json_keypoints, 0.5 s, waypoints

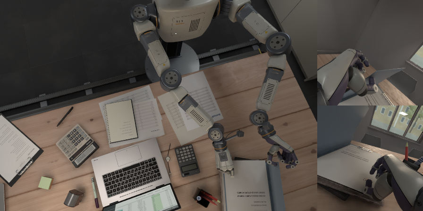R 857 64 791, 47 31 -83, 88 -20 42, 8, tips 18 31 106, 18 62 108, 7 44 67, -10 41 60, -21 40 54. L 879 208 977, 92 -31 -25, -38 -89 -26, 19, tips 17 -23 106, 17 -70 107, 6 -43 74, -10 -40 66, -21 -39 59. Camera 760 -285 1905, -26 6 -96, 21 98 0
{"right": {"points": [801.1, 27.2, 890.4, 845.1, 67.2, 785.3, 869.4, 61.7, 797.0], "thumb": [17.9, 30.7, 106.2], "index": [17.8, 62.1, 107.9], "middle": [6.7, 44.5, 67.4], "ring": [-9.5, 41.3, 60.0], "little": [-21.2, 40.2, 54.3]}, "left": {"points": [769.6, 245.9, 1007.6, 872.1, 190.9, 972.4, 886.7, 225.3, 982.3], "thumb": [16.9, -23.0, 106.1], "index": [17.0, -70.2, 107.4], "middle": [6.0, -43.3, 74.1], "ring": [-9.8, -40.2, 65.8], "little": [-21.2, -38.6, 59.2]}}

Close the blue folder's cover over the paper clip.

{"right": {"points": [797.7, 25.9, 904.4, 841.0, 66.0, 798.9, 866.8, 60.2, 811.3], "thumb": [17.9, 29.8, 106.2], "index": [17.6, 64.2, 107.4], "middle": [6.2, 43.6, 73.6], "ring": [-9.5, 39.0, 64.9], "little": [-21.3, 38.9, 59.1]}, "left": {"thumb": [16.9, -23.0, 106.0], "index": [16.9, -69.3, 107.3], "middle": [6.0, -43.6, 74.4], "ring": [-10.7, -40.3, 66.1], "little": [-20.9, -38.6, 58.8]}}
